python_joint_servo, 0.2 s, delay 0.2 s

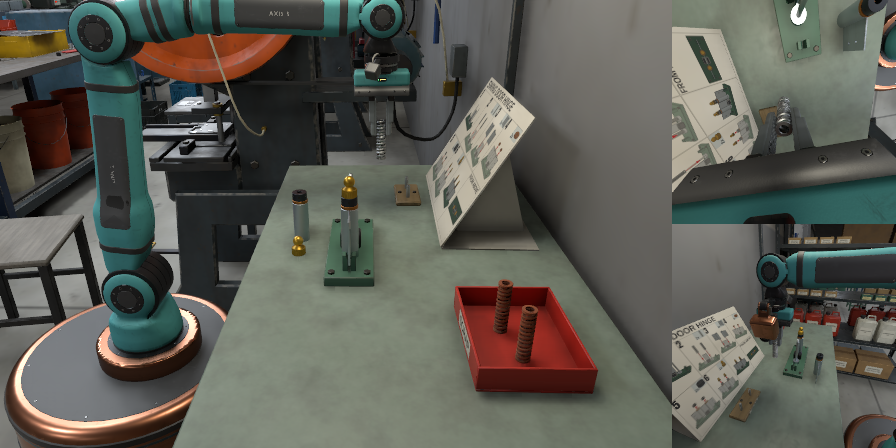R joints 1 0 93 0 87 -90, 659 -9 205, 0 0 -100, -100 2 0, 20. Camera 609 -1116 498, -4 91 -42, 100 4 -2
arm.servo_j([0.017, -0.002, 1.624, 0.004, 1.512, -1.572])
arm.gripper.move(0.020)

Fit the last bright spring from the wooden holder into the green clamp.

arm.servo_j([0.212, -0.064, 1.635, -0.001, 1.567, -1.766])
arm.gripper.move(0.000)
